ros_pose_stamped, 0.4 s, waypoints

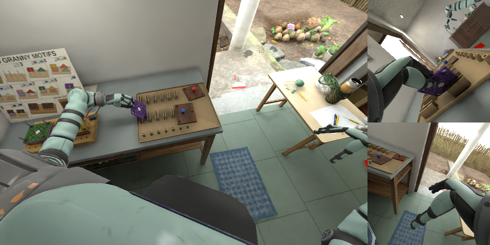R 421 -338 175, -15 40 -91, 94 34 0, 81, tips 13 -10 103, 18 89 104, 3 90 105. L 409 417 90, 31 -49 -81, -43 69 -59, 2, tips 12 -32 105, 18 -46 106, 3 -47 105. Base. Head 20 54. Camera 103 26 618, 48 20 -85, 34 -94 -3
right_pose: {position: {x: 0.4214, y: -0.3375, z: 0.1752}, orientation: {x: -0.562, y: -0.798, z: -0.124, w: 0.179}}
right_gripper: {position: 0.0806}
right_thumb: {thumb_x: 0.0126, thumb_y: -0.0103, thumb_z: 0.1033}
right_index: {index_x: 0.0178, index_y: 0.0890, index_z: 0.1043}
right_middle: {middle_x: 0.0034, middle_y: 0.0896, middle_z: 0.1053}
left_pose: {position: {x: 0.4093, y: 0.4173, z: 0.0901}, orientation: {x: -0.262, y: 0.915, z: -0.295, w: 0.087}}
left_gripper: {position: 0.0019}
left_thumb: {thumb_x: 0.0124, thumb_y: -0.0322, thumb_z: 0.1048}
left_index: {index_x: 0.0180, index_y: -0.0459, index_z: 0.1062}
left_middle: {middle_x: 0.0031, middle_y: -0.0473, middle_z: 0.1053}
base: {forward: 0.0000, left: 0.0000, turn_left: 0.000}
head: {pan: 0.347, tilt: 0.941}

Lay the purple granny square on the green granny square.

right_pose: {position: {x: 0.4210, y: -0.3376, z: 0.1754}, orientation: {x: -0.565, y: -0.797, z: -0.121, w: 0.174}}
left_pose: {position: {x: 0.3868, y: 0.4473, z: 0.1484}, orientation: {x: -0.272, y: 0.946, z: -0.167, w: 0.050}}
left_gripper: {position: 0.0000}
left_thumb: {thumb_x: 0.0135, thumb_y: -0.0418, thumb_z: 0.1017}
left_index: {index_x: 0.0173, index_y: -0.0387, index_z: 0.1036}
left_middle: {middle_x: 0.0032, middle_y: -0.0451, middle_z: 0.1042}
head: {pan: 0.337, tilt: 0.939}
